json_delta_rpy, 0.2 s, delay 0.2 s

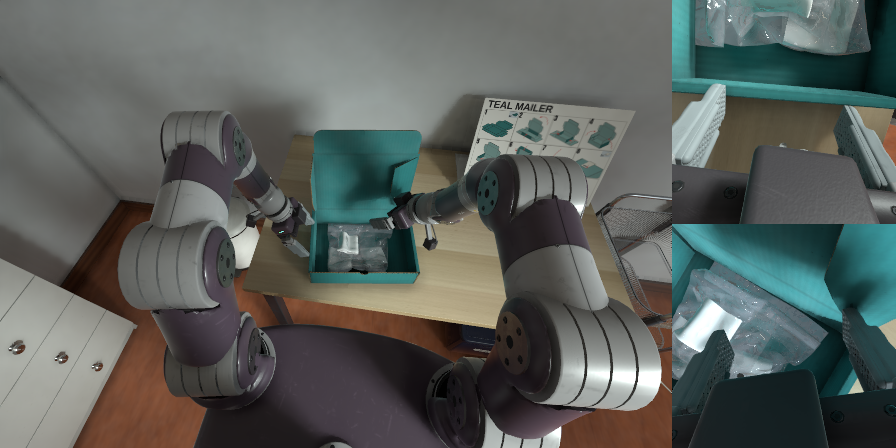R 505 -53 869, 41 46 -79, 75 -66 1, 94. L 420 166 824, 4 -41 -91, -100 -7 -1, 94. Base. Camera 10 11 1539, 54 9 -83, 17 -99 0

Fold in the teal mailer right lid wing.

{"right": {"position": {"x": -24.1, "y": -10.0, "z": 3.7}}, "left": {"position": {"x": -0.4, "y": 0.0, "z": 0.2}}}
